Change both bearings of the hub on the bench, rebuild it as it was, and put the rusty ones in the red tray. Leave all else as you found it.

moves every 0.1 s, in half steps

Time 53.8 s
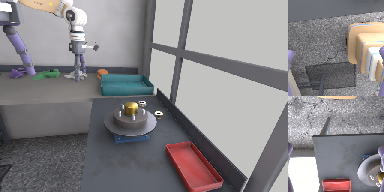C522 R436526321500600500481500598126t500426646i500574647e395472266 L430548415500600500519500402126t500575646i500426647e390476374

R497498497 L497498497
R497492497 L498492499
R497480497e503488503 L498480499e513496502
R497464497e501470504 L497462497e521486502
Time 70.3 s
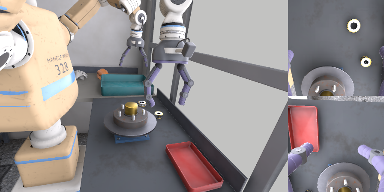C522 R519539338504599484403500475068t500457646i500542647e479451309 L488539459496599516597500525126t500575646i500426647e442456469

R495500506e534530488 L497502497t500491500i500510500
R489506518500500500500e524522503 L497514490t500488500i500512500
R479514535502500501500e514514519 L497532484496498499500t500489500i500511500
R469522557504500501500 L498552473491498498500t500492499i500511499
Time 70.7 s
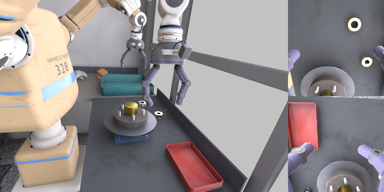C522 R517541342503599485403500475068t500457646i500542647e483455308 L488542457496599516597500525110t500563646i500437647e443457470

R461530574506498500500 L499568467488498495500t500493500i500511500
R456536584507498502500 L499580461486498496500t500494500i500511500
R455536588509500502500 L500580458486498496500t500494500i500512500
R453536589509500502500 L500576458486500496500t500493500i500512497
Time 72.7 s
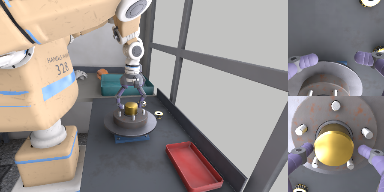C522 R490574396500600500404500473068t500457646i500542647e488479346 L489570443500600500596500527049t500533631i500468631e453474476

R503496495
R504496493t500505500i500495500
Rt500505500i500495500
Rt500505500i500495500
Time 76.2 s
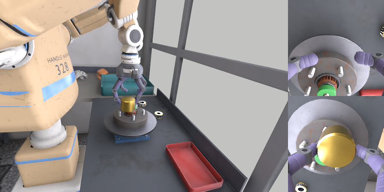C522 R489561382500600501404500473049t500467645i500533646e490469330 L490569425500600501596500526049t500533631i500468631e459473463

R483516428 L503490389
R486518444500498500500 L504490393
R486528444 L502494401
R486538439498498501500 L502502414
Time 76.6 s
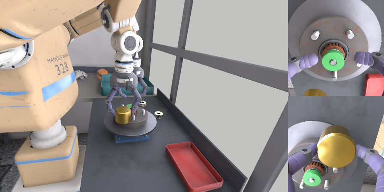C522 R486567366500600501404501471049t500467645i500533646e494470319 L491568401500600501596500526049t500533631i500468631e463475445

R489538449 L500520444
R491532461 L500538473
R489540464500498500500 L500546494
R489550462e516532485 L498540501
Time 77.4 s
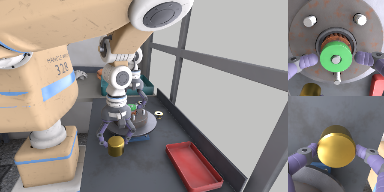C522 R483588350499600500405500469049t500467645i500533646e502485312 L492578395500600501596500526049t500533631i500468631e466482437

R495540491
R496540495
R497538497
R498532501
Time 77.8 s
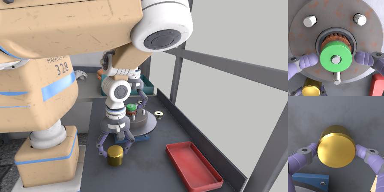C522 R483597349499600500405499469049t500467645i500533646e504493313 L492577395500600501596500526049t500533631i500468631e466482437

R498516501
R496504501
hold
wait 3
L497498503
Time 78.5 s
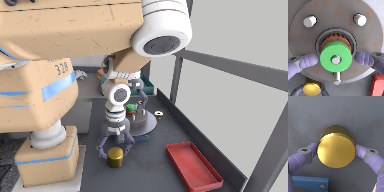C522 R482598349500600500405500469049t500467645i500533646e504495313 L492577395500600501596500526049t500533631i500468631e466482437

hold
hold
hold
R498498501t500517496i500474493 L499498502t500495499i500505500
Rt500501500i500499500
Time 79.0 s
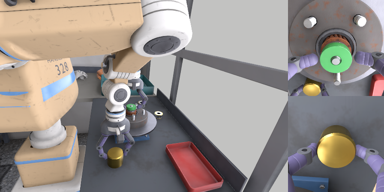C522 R483598349500600500405500469050t500467645i500533646e504495313 L492578396500600501596500526048t500533631i500468631e466482437

Rt500498500i500502500
R496494501t500496500i500504500 Lt500495500i500505500
R496482501t500496500i500503500 Lt500494500i500505500
R499466502 Lt500497499i500503499
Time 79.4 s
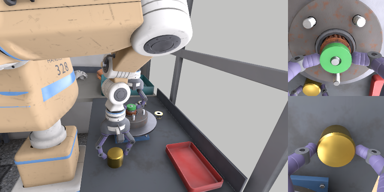C522 R482597349500600500405500469057t500463645i500537646e504494313 L492578396500600501596500526039t500527631i500472631e466482438

R499450504i500502500e490454493 Lt500495497i500509496
R500442506t500499500 Lt500491496i500515493
R499448511500512500500 Lt500490495i500517492
R500462515500530500500 L499496502t500490496
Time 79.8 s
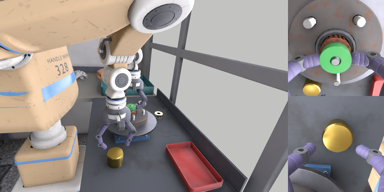C522 R483588350500600501405500469060t500461646i500538646e502485312 L492578396500600501596500526036t500526630i500473630e466482438

R501464525500554500500 L499492502i500516494
R504462534500574500500 L498484501e496488499
R507456544500588500500 L498468501t500492497i500513495e492478500
R506454548498594501500 L497454503e489472505
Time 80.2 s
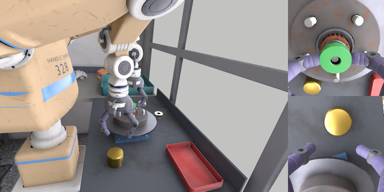C522 R484580357500600501402500519061t500461646i500538646e500480314 L492575396500600501596500526036t500526630i500474630e465480437

R507456552498596501500 L495454518498498501500t500495498i500508497e489472520
R507462554500594500500 L494466535t500494498i500510497
R507468554500592500500 L494486552t500492497i500512496
R507472554502592499500 L493500562t500491496i500514495
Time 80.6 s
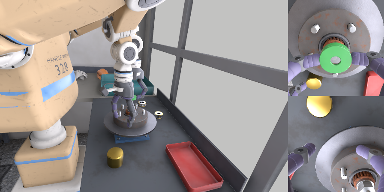C522 R486572367500600500436500576061t500461646i500538646e497477321 L491568402500600500596500527037t500526630i500473630e463475444

R508478556502592499500e490500538 L491512569t500490496i500515494
R509482560500594500500 L490516572i500516494
R510484562500596500500 L490516565502498499500t500493497i500511496
R510486562500596500500 L493516560t500496498i500507498
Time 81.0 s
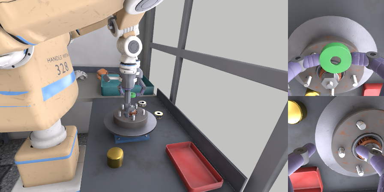C522 R488568380500600500496500600061t500461646i500538646e495478330 L490571416500600500596500528036t500526630i500473630e462476456

R510486562502594499500 L493522569
R509488558502590499500e477500548 L489532584
R507492544502580499500e478496540 L487540600500498500500
R504498528499560498500 L489542603
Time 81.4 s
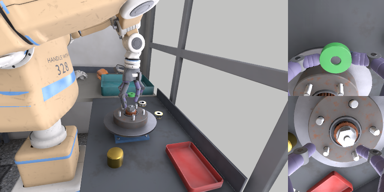C522 R491566391500600500556500583061t500461646i500538646e491479340 L489578433500600500596500528037t500527630i500473631e459479470

R502512520500538500500 L489544605
R501524516502518499500 L490544601502498499500t500495498i500508497e473542572
R500530508 L488544601i500507497e469554574
R501530502 L489544603e464556571
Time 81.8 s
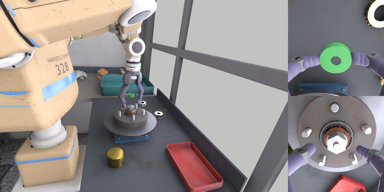C522 R491571395500600500571500571061t500461646i500538646e491483344 L487588455500600500596500530037t500527630i500473631e453488486

R499518498 L489542603e459554566
L489544603502498499500e459550558
R497498497 L491538590t500494498i500509497e465546544
L493534575502498499500t500495498i500508497
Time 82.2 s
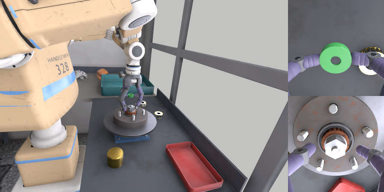C522 R492574396500600500570500571061t500461646i500538646e491484344 L485598476500600500595500530037t500527630i500473630e445498498

L492534552i500507498
L495534533i500508497
L498534513i500507498
L499532504
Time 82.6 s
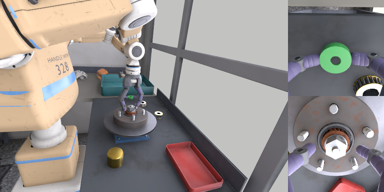C522 R491574395500600501570500571061t500461646i500538646e491484344 L484606485499600500595501531037t500526630i500473630e443503500

L499518498
hold
Li500508498
Lt500494498i500510497
Rt500505500i500495500 Lt500495499i500508498
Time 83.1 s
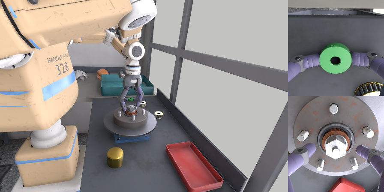C522 R491574395500600500570500571061t500461646i500538646e491484344 L484608485500600500595500531037t500526630i500473630e443505500

Lt500498500i500503500
Lt500501500i500499500
Rt500504500i500495500 Lt500503500i500497500
Rt500504500i500495500 L499494496t500505500i500495501
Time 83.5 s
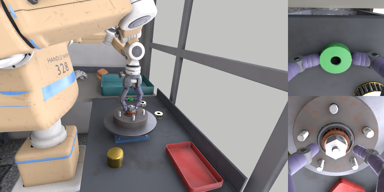C522 R491574395500600500570500571049t500467646i500533646e491484344 L484608485500600500595500531040t500528630i500472630e443505500

Rt500504500i500495500 L499480496
Rt500504500i500495500 L499462496
Rt500504500i500495500 L499438490t500502501
Rt500504500i500495500 L500420479
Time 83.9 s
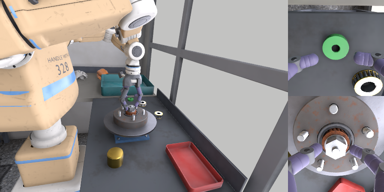C522 R491574395500600500570500571039t500472646i500527646e491484344 L484599484500600500595500531048t500532630i500468631e442501501

Rt500504500i500495500 L502422451
Rt500504500i500496500 L505430426498502501500
Rt500504500i500496500 L505440411
Rt500504500i500496500 L506442407501504502500e536462458
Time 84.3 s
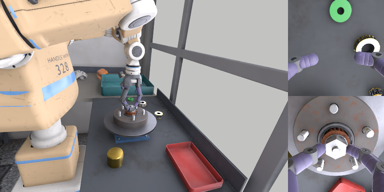C522 R492574395500600500570500571029t500477646i500522646e491484344 L485586469501600500595500530049t500533631i500468631e444493497

Rt500504500i500496500 L506442407501504502500
Rt500499500i500499500 L506442407
Rt500513496i500480493 L504446413498502501500
R499498498500492500500t500526488i500462480 L504450422e525464451
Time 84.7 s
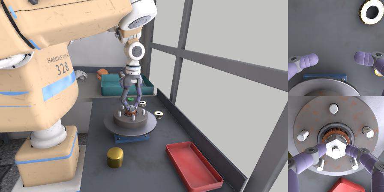C522 R492574395500600500570500571025t500479646i500520646e491484344 L487575451500600500596500528049t500533631i500468631e451486487

R497498497500450500500t500535481i500452468 L503460439500502500500e518460453
R497496497500406500500 L502472458500502500500e513472465
R497496497500380500500t500534481i500452468 L500486477e506488484
R498496499500376500500
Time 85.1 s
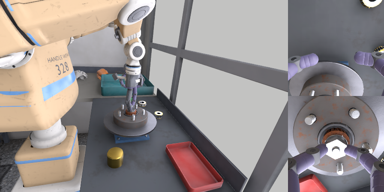C522 R492574395500600500512500599023t500480645i500519646e489481345 L488570444500600500596500527049t500533631i500468631e454479480

R497496497500376500500 L497498497
R497496497500378500500e481474508
R499496496500374500500e487484506
R499496496500374500500e494494502
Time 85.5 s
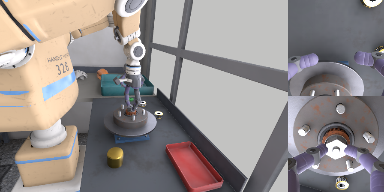C522 R492574395500600500431500572023t500480645i500519646e486477346 L487570444500600500596500527049t500533631i500468631e454479480

R499496496502378499500e500500500
R499496496501378498500e499500502
R499496496499378498500e501502502
R499496496499376498500
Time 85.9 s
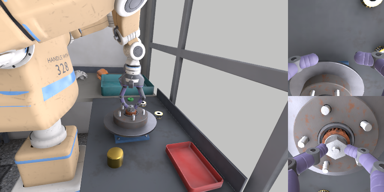C522 R491574396500600500400500494023t500480645i500519646e486476346 L487570444500600500596500527049t500533631i500468631e454480480

R499496496500378500500e499500502
R499496496500376500500e502504499
R499496496500374500500e502504499
R499496496501376498500e500502500
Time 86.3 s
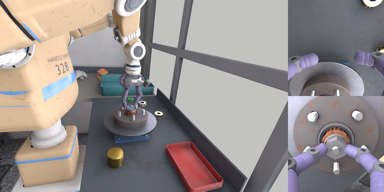C522 R491574395499600500442500419023t500480645i500519646e486476346 L488570443500600500596500527049t500533631i500468631e454480480

R499496496501374498500e500500500
R499496496500378500500e502504499
R499496496500374500500e502504501
R499496496500376500500e500500500
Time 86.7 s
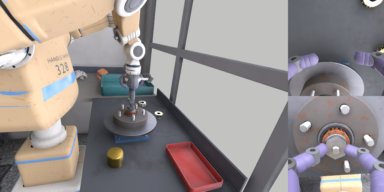C522 R491573395500600500525500403023t500480645i500519646e486477346 L488570444500600500596500527049t500533631i500468631e454480480

R499496496502374499500e500500500
R499496496502378499500e502502499
R499496498502374499500e500500500
R499496498500378500500e499500502
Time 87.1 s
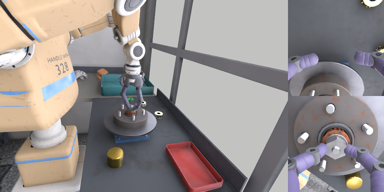C522 R491573395500600500590500457023t500480645i500519646e486476346 L488570443500600500596500527049t500533631i500468631e454479480

R499496498500376500500e501504502
R499496498500384500500
R499496496500424500500
R499496496500470500500
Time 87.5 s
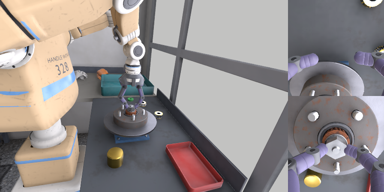C522 R491573395500600500598500522023t500480645i500519646e485475346 L487570443500600500596500527049t500533631i500468631e454480480

hold
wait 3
L499496496
L498496494
hold
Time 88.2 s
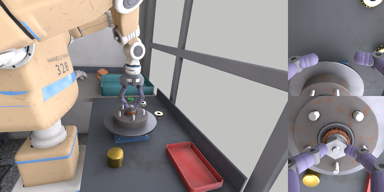C522 R491573395500600500597500522023t500480645i500519646e485475346 L488570443500600500596500527049t500533631i500468631e454479480

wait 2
Rt500518493i500472488
R499494498t500501500i500499500
Rt500498500i500502500
R497496497502508499500t500496500i500504500
